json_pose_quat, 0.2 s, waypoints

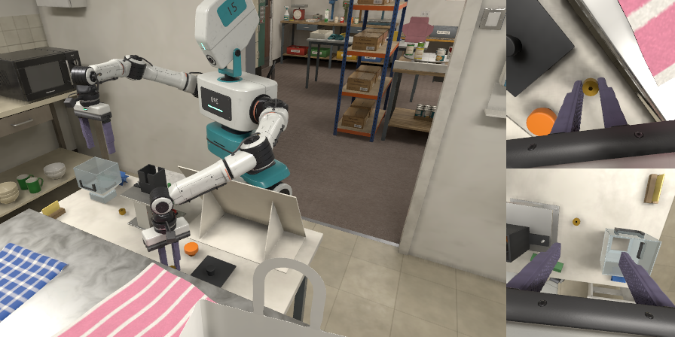R 570 -130 277, 0 0 -100, 39 -92 0, 95. L 568 327 19, 0 -1 -100, 99 -13 0, 25. Base. Camera 889 1083 810, -57 -66 -48, -76 66 0
{"right": {"position": [0.570, -0.130, 0.277], "rotation": [0.002, -0.980, -0.197, 0.001], "gripper": 0.095}, "left": {"position": [0.568, 0.327, 0.019], "rotation": [0.002, 0.752, 0.659, -0.003], "gripper": 0.025}, "base": [0.000, 0.000, 0.000]}

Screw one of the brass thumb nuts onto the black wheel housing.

{"left": {"position": [0.568, 0.327, 0.020], "gripper": 0.000}}
